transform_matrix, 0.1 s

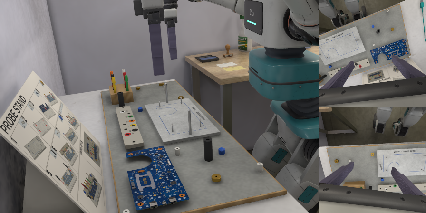R 405 -173 209, 0 0 -100, 0 100 0, 128. L 460 267 274, 0 0 -100, 0 100 0, 128. Base. Camera 451 1080 461, 2 -94 -35, -100 1 -9
right matrix: -1.000 0.000 -0.003 0.405 0.000 1.000 -0.001 -0.173 0.003 -0.001 -1.000 0.209; gripper: 0.128
left matrix: -1.000 -0.002 0.001 0.460 -0.002 1.000 -0.004 0.267 -0.001 -0.004 -1.000 0.274; gripper: 0.128
base: 0.000 0.000 0.000

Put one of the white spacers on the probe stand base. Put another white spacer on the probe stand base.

right matrix: -1.000 0.001 0.000 0.404 0.001 1.000 0.001 -0.173 0.000 0.001 -1.000 0.209
left matrix: -1.000 -0.002 0.000 0.459 -0.002 1.000 -0.001 0.267 0.000 -0.001 -1.000 0.274
base: 0.003 0.000 0.065
